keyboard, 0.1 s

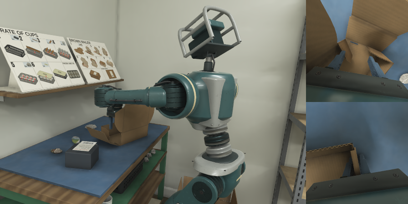R -113 484 1479, -20 94 26, 58 -10 81, 18. L -193 418 1253, 1 100 0, -87 1 49, 69. Base. Camera 518, 1 19 98, 100 -6 0

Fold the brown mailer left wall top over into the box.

-
